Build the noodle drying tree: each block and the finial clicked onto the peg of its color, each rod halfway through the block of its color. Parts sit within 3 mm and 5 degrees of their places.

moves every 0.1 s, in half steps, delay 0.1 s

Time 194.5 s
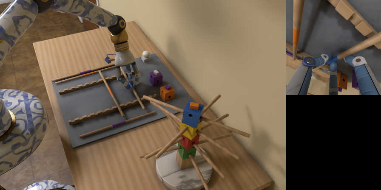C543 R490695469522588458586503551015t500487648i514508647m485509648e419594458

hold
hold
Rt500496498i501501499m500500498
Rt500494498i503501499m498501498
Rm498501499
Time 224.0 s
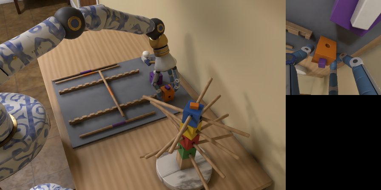C543 R532690458531590469590483540036t500442647i509505647m492505647e446606440

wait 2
Rt500512500i498499500m501499500
Rt500505502
hold
Rt500504502m502498499
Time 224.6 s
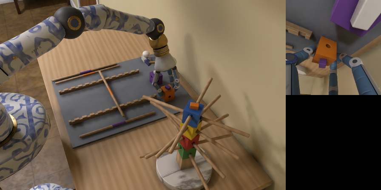C543 R532690458531590469590483540032t500447647i508505647m492505647e446606440

Rt500504502m503498498
Rm504497497
Rt500505502i499499499m504496497
hold
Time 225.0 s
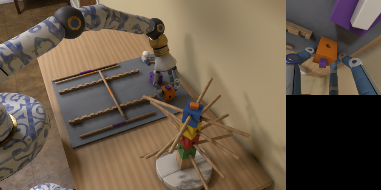C543 R532690458531590469590483540030t500448650i508504647m493505647e446606440

Rt500506501m503495497
hold
hold
R500484500
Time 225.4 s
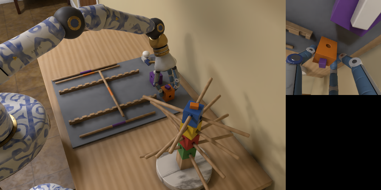C543 R532690458531590469590483540029t500449651i508504647m494505646e446606440

R501464498
R502446492500496500500
R500436484499492502500
R501420465501488502500
